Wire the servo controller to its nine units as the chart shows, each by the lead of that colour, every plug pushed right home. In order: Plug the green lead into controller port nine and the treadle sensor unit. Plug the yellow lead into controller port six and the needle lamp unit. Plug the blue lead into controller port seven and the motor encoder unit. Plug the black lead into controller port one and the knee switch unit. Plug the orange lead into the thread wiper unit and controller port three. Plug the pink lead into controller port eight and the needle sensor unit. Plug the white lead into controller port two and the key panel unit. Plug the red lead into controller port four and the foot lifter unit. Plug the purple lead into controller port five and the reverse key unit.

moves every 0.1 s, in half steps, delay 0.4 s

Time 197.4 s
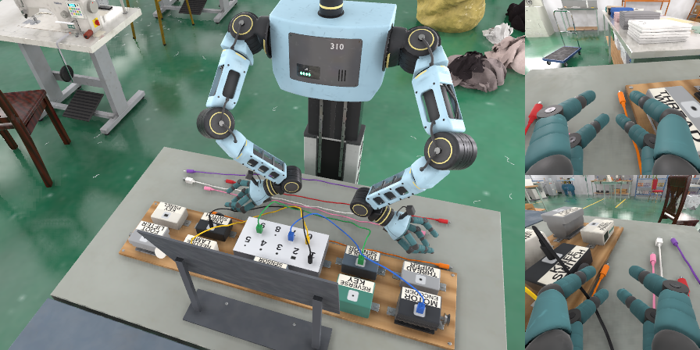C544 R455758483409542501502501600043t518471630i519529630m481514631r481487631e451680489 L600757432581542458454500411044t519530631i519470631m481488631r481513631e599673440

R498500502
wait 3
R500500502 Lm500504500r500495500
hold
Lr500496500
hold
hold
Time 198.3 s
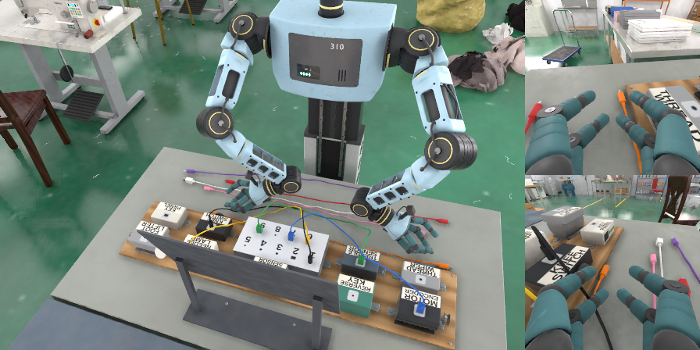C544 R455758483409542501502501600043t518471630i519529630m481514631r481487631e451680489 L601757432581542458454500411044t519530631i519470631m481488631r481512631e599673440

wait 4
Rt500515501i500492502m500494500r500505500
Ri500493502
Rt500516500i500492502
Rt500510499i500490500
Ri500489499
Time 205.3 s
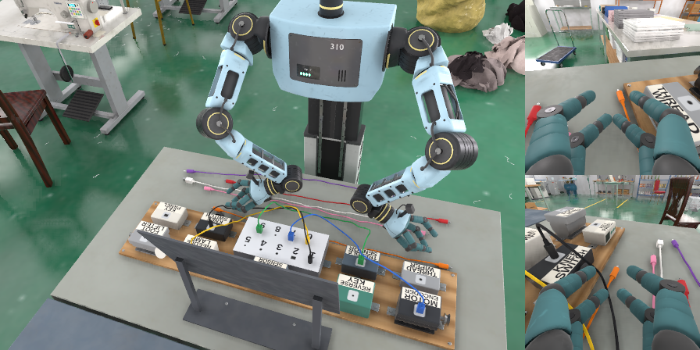C544 R455757482409542500500500600042t518470631i519528631m481514631r481486631e450681491 L600757432578543454450500414044t519530631i519470631m481492631r481508631e600673440

L555502437490534488500
L555502435492534488500
L543508448494524492500
L526516468
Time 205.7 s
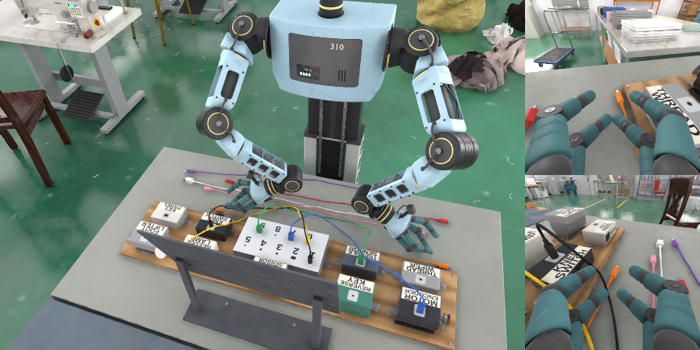C544 R455757482409542500500500600043t518470631i519529631m481514631r481486631e450681491 L601757430577541451447500416044t519530631i519470631m481492631r481508631e600673440

L510516486
L502512496500502500500
L500510500
L500510500r500502501
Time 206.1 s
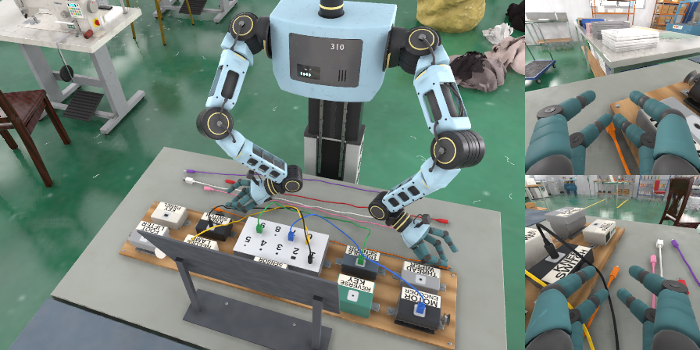C544 R456757482409542500500500600043t518470631i519529631m481514631r481486631e450681491 L610759419570534437433500426044t519530631i519470631m481492631r481508631e603671439

Lr500503501
Lr500504502
Lr500505502
Lr500506502
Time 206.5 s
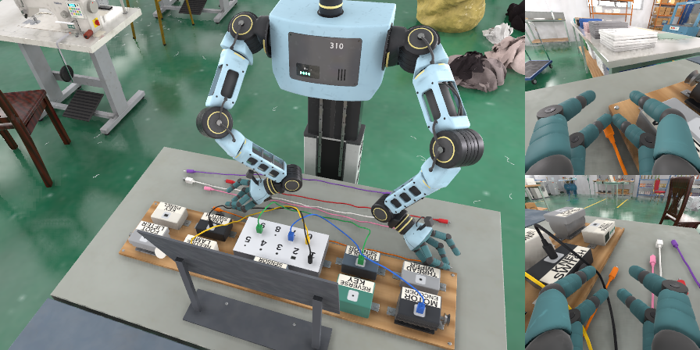C544 R455757483409542500500500600043t518470631i519529631m481514631r481486631e450681491 L611759418569534436432499427044t519530631i519470631m481492631r481507631e603672440

L502506504r500506501
L504504512
L506504520r500504499
L508502528r500501499
L510500534r500497498
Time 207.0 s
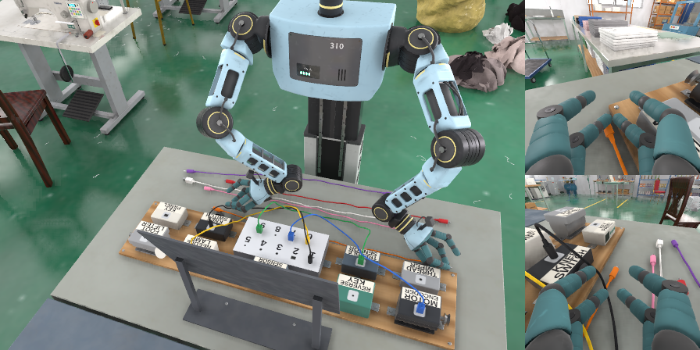C544 R455757483409542500500500600043t518470631i519529631m481514631r481486631e450681491 L611759418568535436432498427044t519530631i519470631m481492631r481509632e603671440

R502500506500502500500 L512498540r500496499
R506500516498510500500e506500496 L512498540
R510500522498518500500e510498494 L510496534r500498500
R508500520498516500500 L506488522r500499501
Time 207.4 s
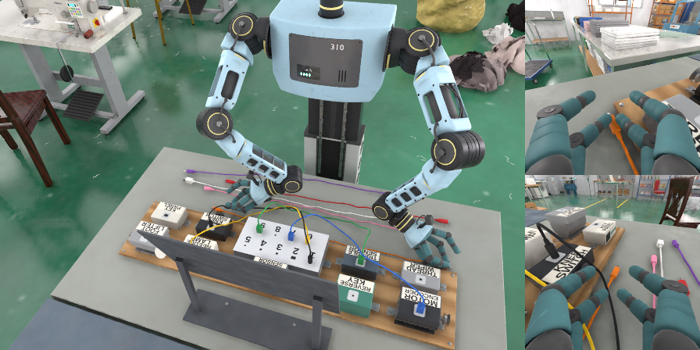C544 R455757482409542500500499600043t518470631i519529631m481514631r481486631e450681491 L612760422569534436432500427044t519530631i519470631m481492631r481511631e604673440

L498478512500498500500
L472480512502488504500
L444486515504478508500
L424494521508470510500
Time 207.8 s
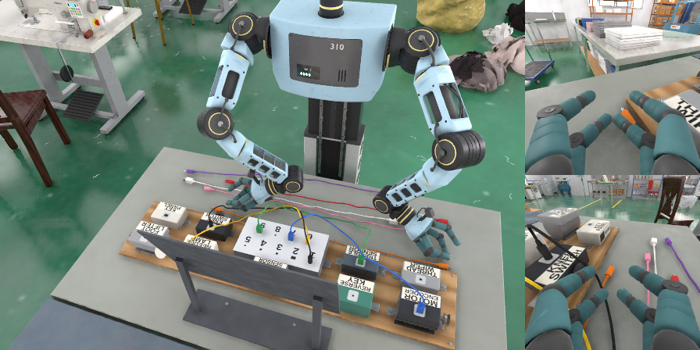C544 R457757485409542506507500600043t518470631i519529631m481514631r481486631e451681490 L614759428569534436432500427044t519530631i519470631m481492631r481508631e605673441

L420496521508468510500
L444498515506476506500
L472498510
R502498502
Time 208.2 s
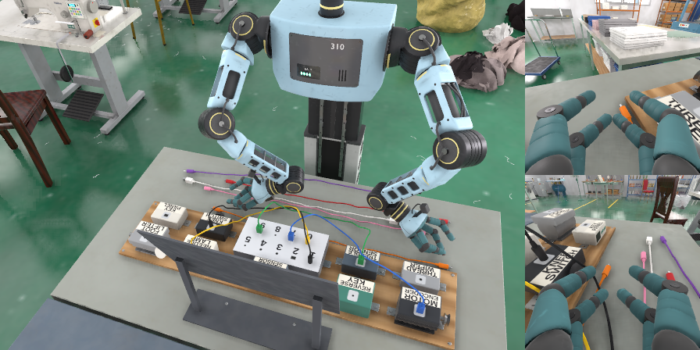C544 R457757485410542508509500600043t518470631i519529631m481514631r481486631e452681490 L607757430574538444440499420044t519530631i519470631m481492631r481508631e603672440

hold
hold
L512494492504498516500
L522488484508496530500
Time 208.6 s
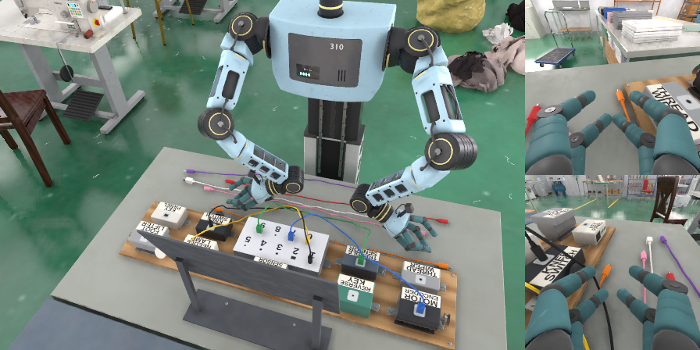C544 R457757485410542508509500600043t518470631i519529631m481514631r481486631e452681490 L600757433578542454449500414044t519530631i519470631m481492631r481508631e600674440

L530484478512496540500
L532484480514496542500
L532486480514494544500
L530488482514494544500e610442537
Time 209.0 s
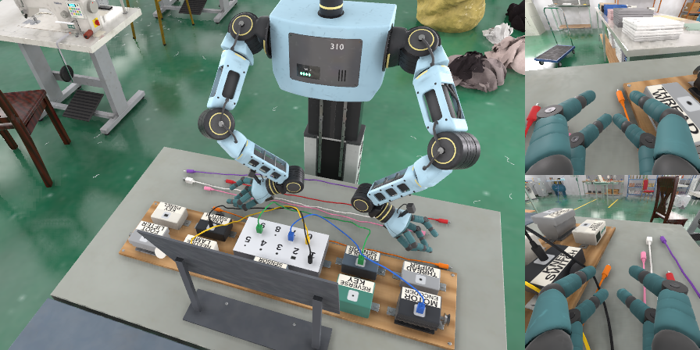C544 R457757485410542508509500600043t518470631i519529631m481514631r481486631e452681490 L601756431575549455450498414044t519530631i519470631m481492631r481508631e605670439

L530492480514494544500e611452555
L530496480514494544500e603462567
L532500480512496544500e589466571
L532504480512496544500e577468571
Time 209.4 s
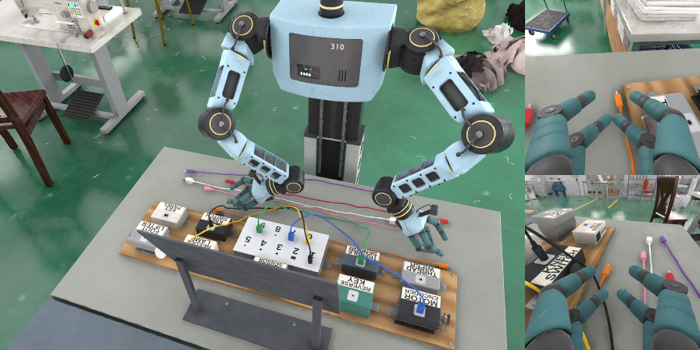C544 R457757485410542508509500600043t518470631i519529631m481514631r481486631e452681490 L606754427561570463454493412044t519530631i519470631m481492631r481508631e622658441

L532508478512496544500e563472567
L532510478514494544500
L530514480514494544500
L528514480512494542500
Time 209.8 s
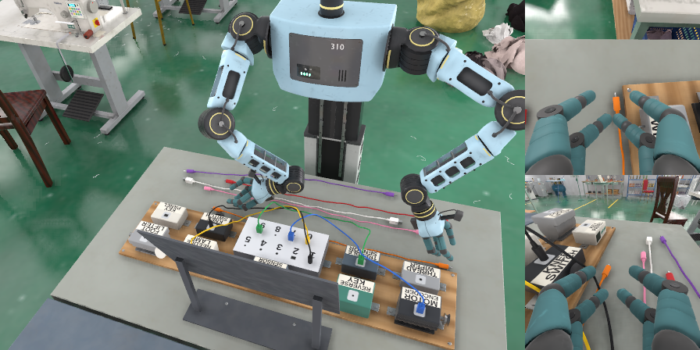C544 R457757485410542508509500600043t518470631i519529631m481514631r481486631e452681490 L611755424544585470459489410044t519530631i519470631m481492631r481508631e636653450

L516518478506496528500
L504520476502498514500
L494522482
L494518490
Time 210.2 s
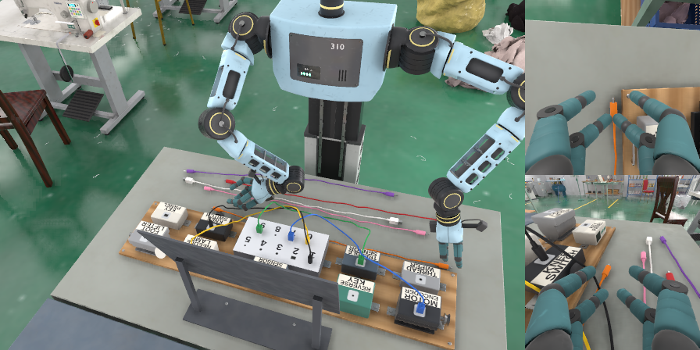C544 R457757485410542508509500600043t518470631i519529631m481514631r481486631e452681490 L616758420518596480466487407044t519530631i519470631m481492631r481508631e647647462

hold
L500504502
L500500502
hold
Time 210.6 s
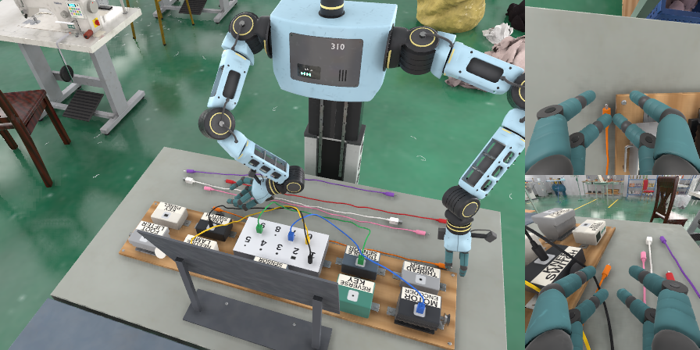C544 R457757485410542508508500600043t518470631i519529631m481514631r481486631e452681490 L616761416512598481467486407044t519530631i519470631m481492631r481508631e645648460

hold
hold
hold
hold
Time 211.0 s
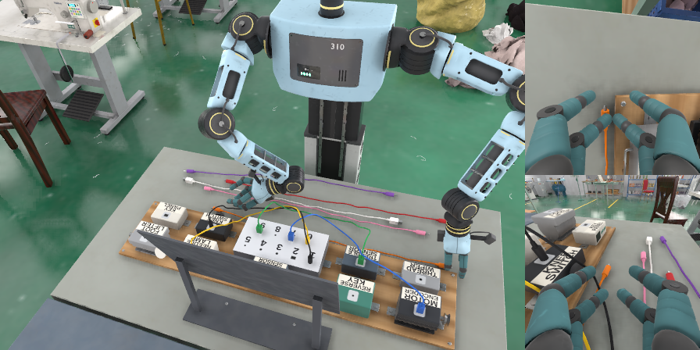C544 R457757485410542508508500600043t518470631i519529631m481514631r481486631e452681490 L616762416512597481467486407044t519530631i519470631m481492631r481508631e645649459

L498496504
hold
hold
hold
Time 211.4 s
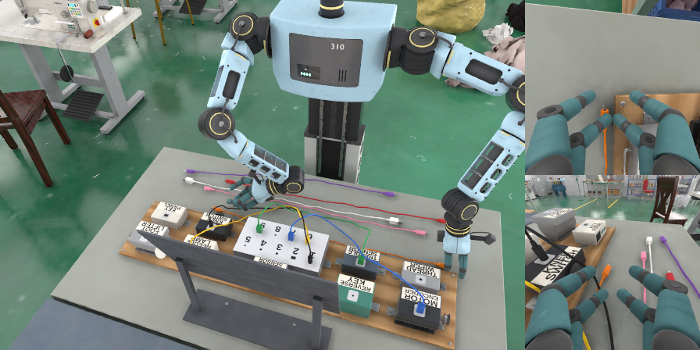C544 R457757485410542508509500600043t518470631i519529631m481514631r481486631e452681490 L616762416512597481467486407044t519530631i519470631m481492631r481508631e645649459

L498502502
L500506502
hold
L500502502
Lm500498502
